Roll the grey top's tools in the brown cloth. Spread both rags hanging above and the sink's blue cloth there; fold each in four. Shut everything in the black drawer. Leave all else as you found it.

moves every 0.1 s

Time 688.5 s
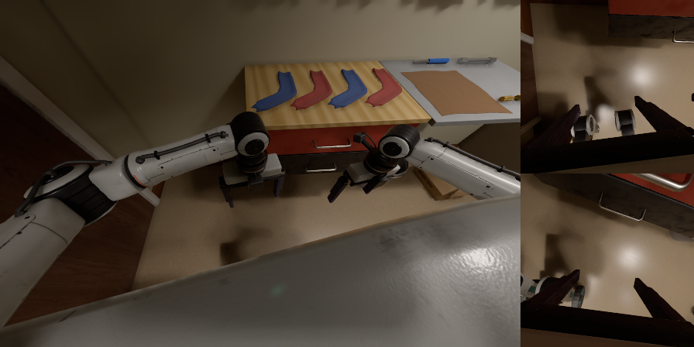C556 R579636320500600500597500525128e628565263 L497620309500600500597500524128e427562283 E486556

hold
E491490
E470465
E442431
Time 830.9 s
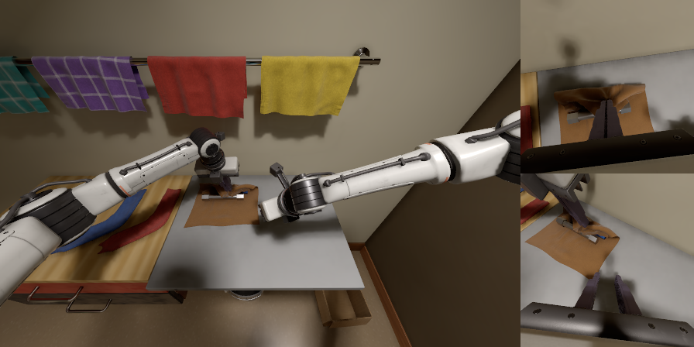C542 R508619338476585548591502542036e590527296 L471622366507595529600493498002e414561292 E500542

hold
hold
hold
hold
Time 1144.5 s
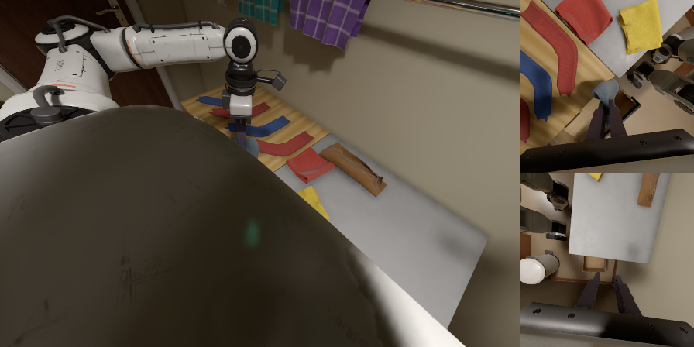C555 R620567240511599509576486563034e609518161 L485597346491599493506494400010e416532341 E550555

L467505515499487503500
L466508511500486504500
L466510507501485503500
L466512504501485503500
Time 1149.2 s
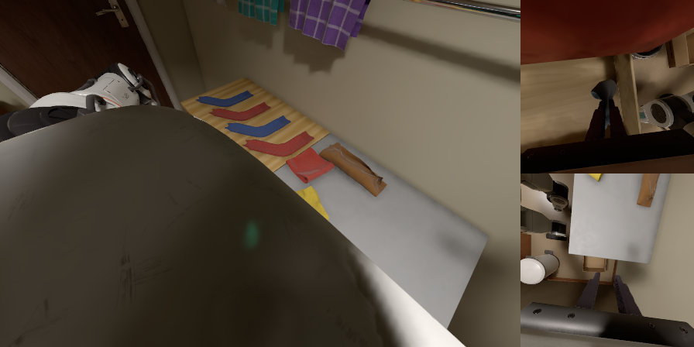C555 R620567240511599509576486563034e609518161 L465687340521597489561478424010e426551343 E550555

L491514510
L491514510498500498500
L491513511
L490513511
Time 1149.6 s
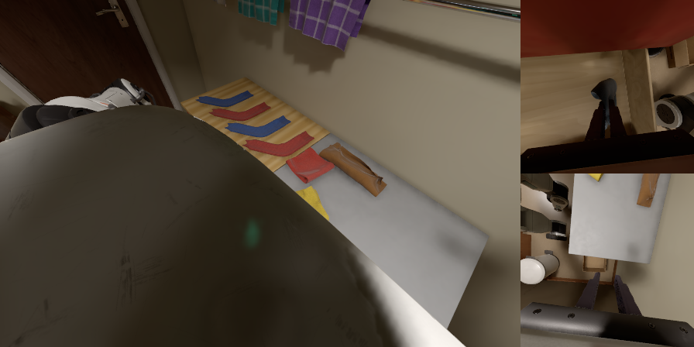C555 R620567240511599509576486563034e609518161 L461693345523596486560474425010e424557340 E550555

L491513511
L491514511
L490514512
L490512512
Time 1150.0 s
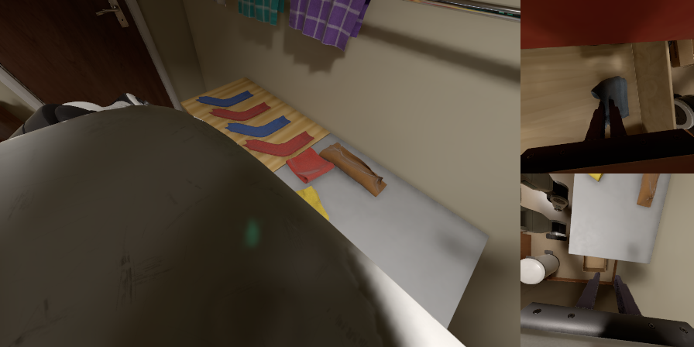C555 R620567240511599509576486563034e609518161 L457699350523596486560474424010e425564337 E550555

L491510511
L492509510
L494507508
L497504505
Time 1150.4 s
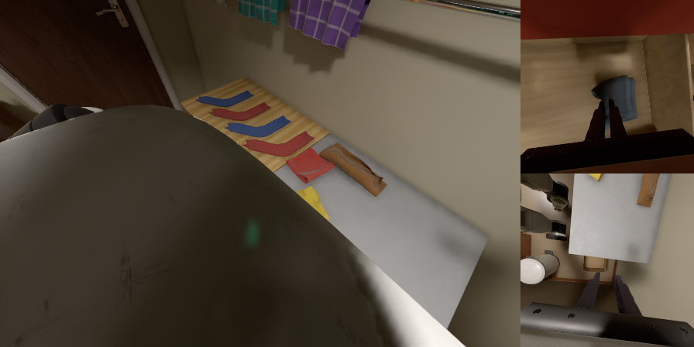C555 R620567240511599509576486563034e609518161 L454703354523596486560474425010e426570335 E550555

L498502501
hold
hold
hold
hold
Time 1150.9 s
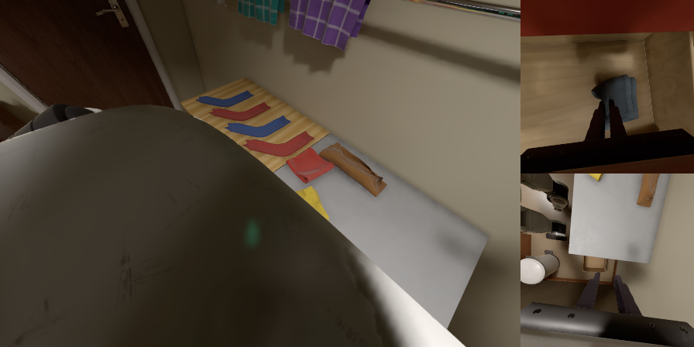C555 R620567240511599509576486563034e609518161 L453704355523596486560475424010e427570334 E550555

L499502501500501501500
L498504502502501502510
L498503503502501502506
L497501504502500503521
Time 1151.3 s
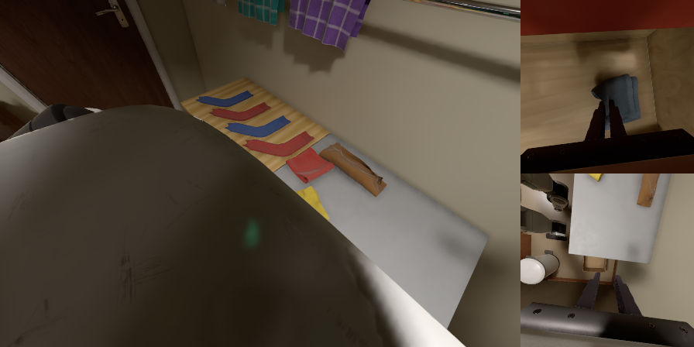C555 R620567240511599509576486563034e609518161 L452705355521597488560477423010e427571335 E550555

L496500505502500503500
L496500505502500502537
L496500505502500502500
L496500505502499503500
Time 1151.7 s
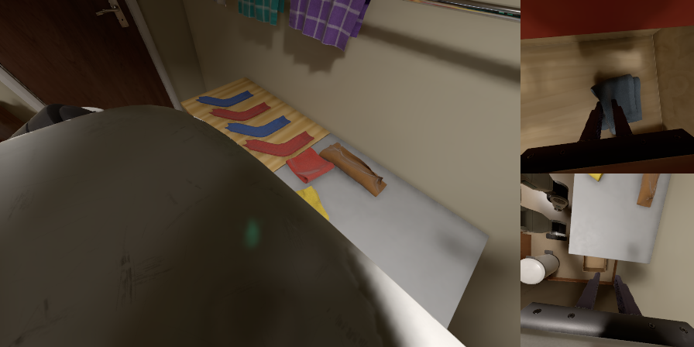C555 R620567240511599509576486563034e609518161 L451705357517598491561482423021e428570336 E550555

L495499506502499503500
L493498508503500503500
L492498509504500504500
L492498509505500504500
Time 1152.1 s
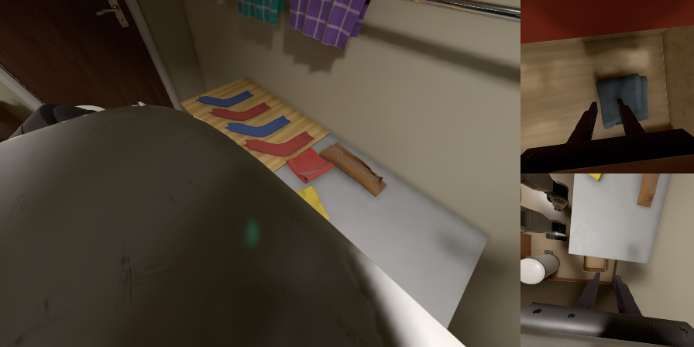C555 R620567240511599509576486563034e609518161 L448705361512599496562489423047e429568337 E550555

L491498511505500504500
L490498512505499504500
L490498513505499504500
L490497513505500504500
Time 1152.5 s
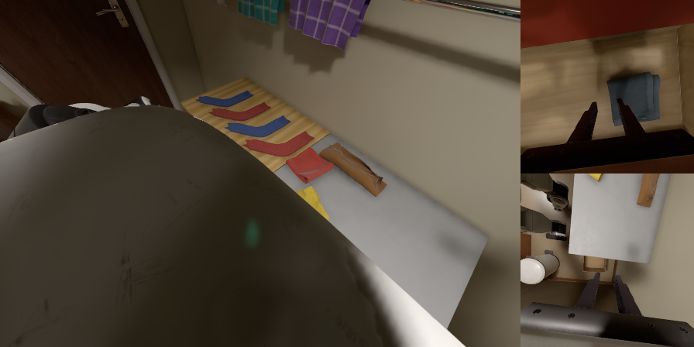C555 R620567240511599509576486563034e609518161 L444704366506600504563499423047e430566339 E550555

L493491508504500503500
L496486503
L496484501501500501500
L497482499
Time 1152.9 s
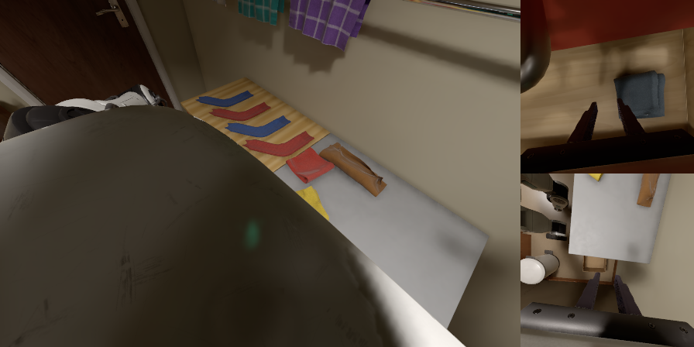C555 R620567240511599509576486563034e609518161 L441698368503600508563504423047e430559342 E550555

L501474492499500501500e489472505
L505467484498500500504e480468501
L507464482e475469496
L506466483499500500500e474474492
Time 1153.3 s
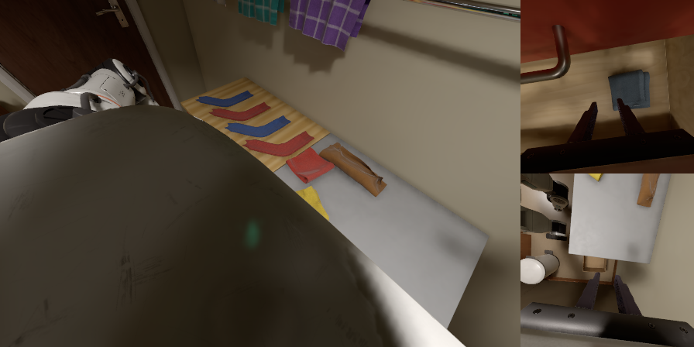C555 R620567240511599509576486563034e609518161 L442685363502600507563504422047e422546343 E550555

L505479489
hold
L501500500499500500500
hold
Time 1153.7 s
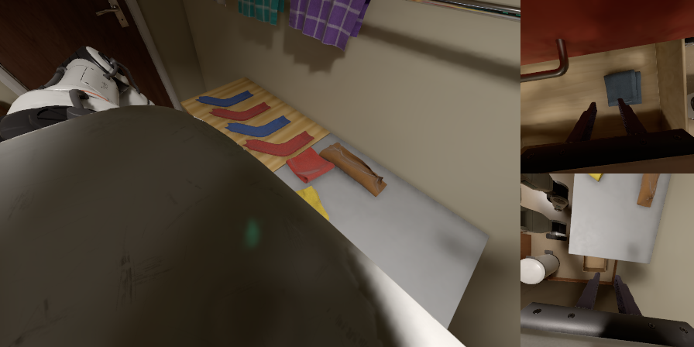C555 R620567240511599509576486563034e609518161 L444679360502600506563503422051e418542341 E550555

L500500500
hold
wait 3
L500501499
hold
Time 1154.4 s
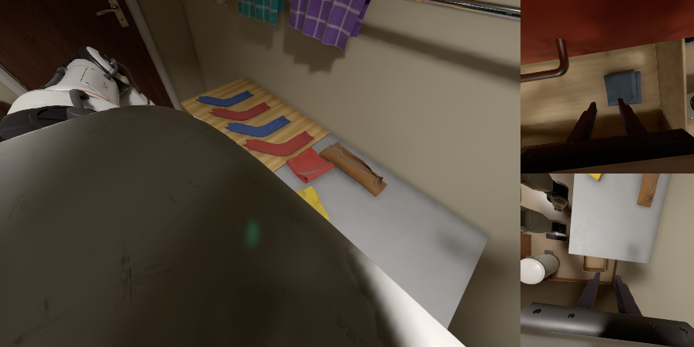C555 R620567240511599509576486563034e609518161 L444679360502600505563503422051e418542341 E550555

hold
hold
L502492498499500501500
L504483495
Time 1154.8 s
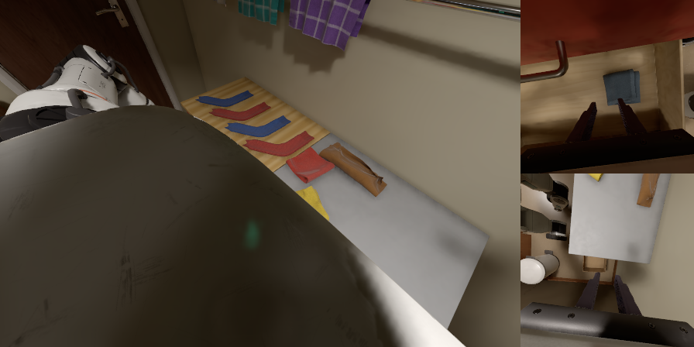C555 R620567240511599509576486563034e609518161 L444677359501600505563503422051e418542341 E550555

L506475493498499501500
L507470491497499502500
L509464489497500502500
L509461488497500502500
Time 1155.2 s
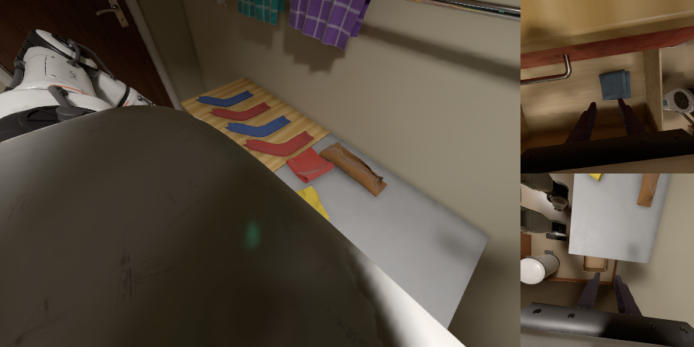C555 R620567240511599509576486563034e609518161 L447663355499600501564502423051e410535336 E550555

L509460489496500502500
L509459490496500502500
L508459492496500503500
L506459495496501504500
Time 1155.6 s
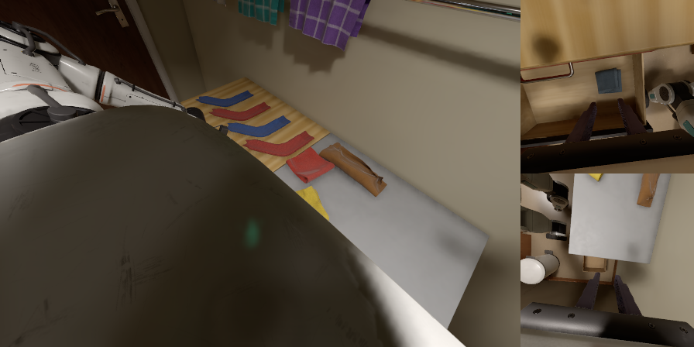C555 R620567240511599509576486563034e609518161 L451644351495600496563500423051e403529330 E550555

L505458498496502504500
L504457500496502504500
L504458501496502504500
L507460501497502504500
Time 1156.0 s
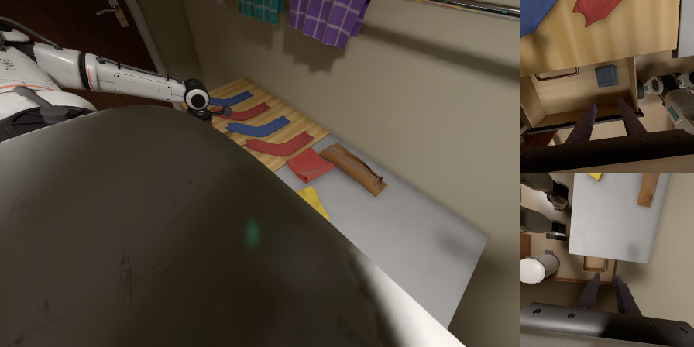C555 R620567240511599509576486563034e609518161 L453625352489599492561500421051e400527326 E550555

L514466501498503503500
L521472500498504502500
L530478498499504501500
L537484496500505499500
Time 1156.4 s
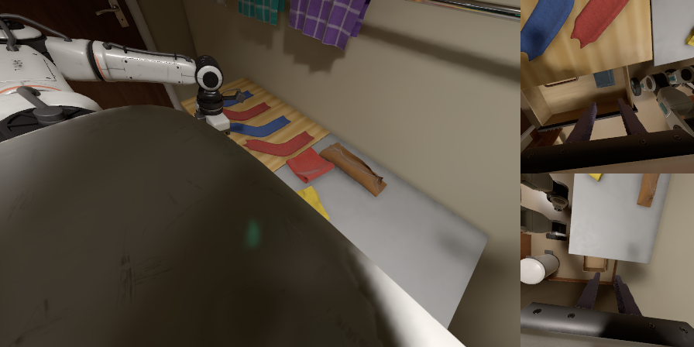C555 R620567240511599509576486563034e609518161 L462614351486599491557500418051e403529330 E550555

L540488494500505499500
L540490492501505499500
L540493488502505498500
L539495484502505497500
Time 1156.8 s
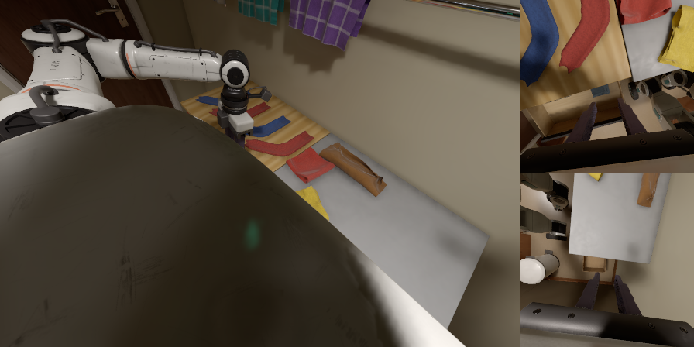C555 R620567240511599509576486563034e609518161 L479610347488599494550501414051e414533339 E550555

L537498480502505497500e525505517
L537500477503505496500e527503515
L536500476503505496500
L535500475503505497500
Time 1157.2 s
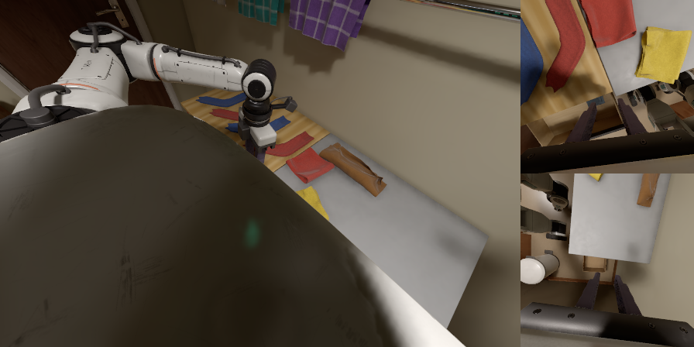C555 R620567240511599509576486563034e609518161 L498610336493600500543503410051e427535346 E550555

L536500475503505497500
L536501475502505497500
L535503474502505497500
L533504473502505497500e542505507
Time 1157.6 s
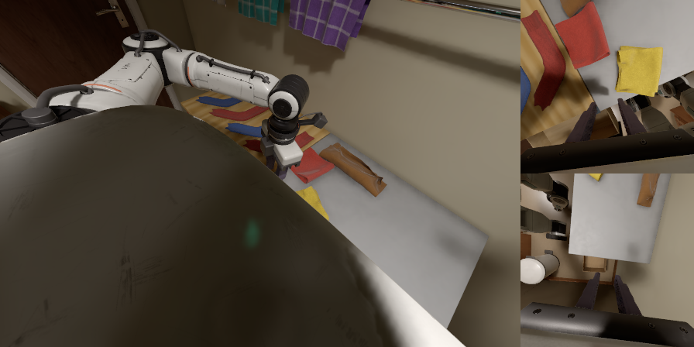C555 R620567240511599509576486563034e609518161 L513610325497600505535505407051e444539352 E550555

L530507471503505499500
L528508470503505500500
L527510469502505500500
L527511469501505500500
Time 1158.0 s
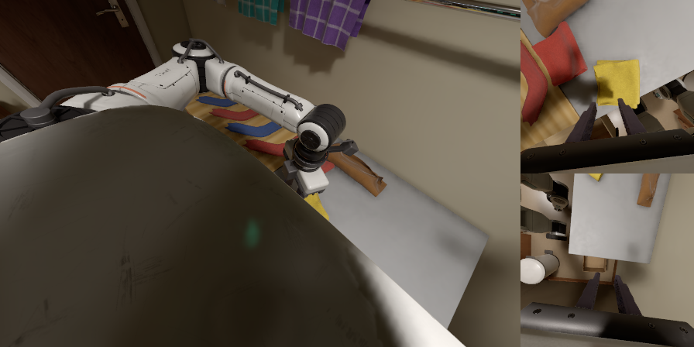C555 R620567240511599509576486563034e609518161 L526614311497600509528509405051e466543352 E550555

L525510471502505500500
L522509475502504500500
L517507480501503500500
L513505485501503500500e522502492
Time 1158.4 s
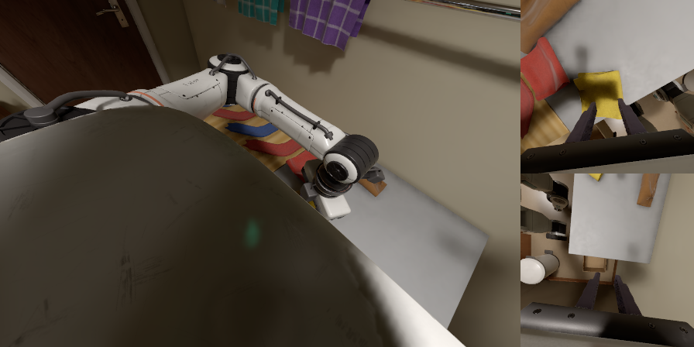C555 R620567240511599509576486563034e609518161 L535618301497599512523512403051e483547347 E550555

L507503492
hold
hold
hold
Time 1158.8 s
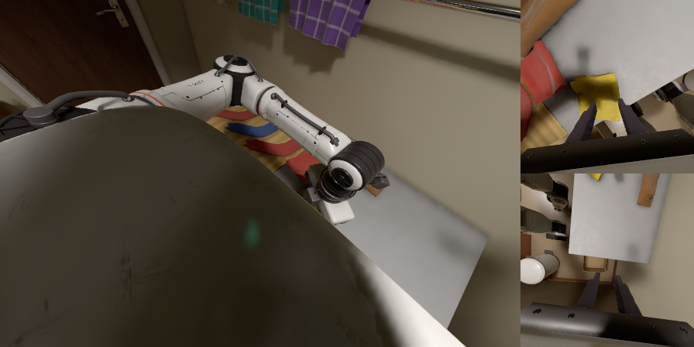C555 R620567240511599509576486563034e609518161 L536618300497599512522513403051e487547346 E550555

L501503498
L503508497500499500500
L505512497
L506515497499499499500
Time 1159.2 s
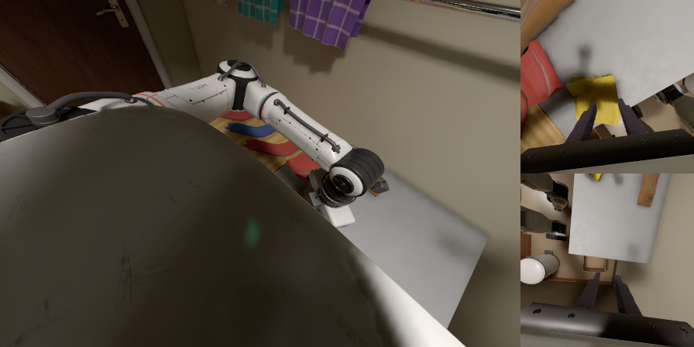C555 R620567240511599509576486563034e609518161 L538622299497599512523512403051e488549345 E550555

L504516497499499499500
L502516499
L501514499
L500510500
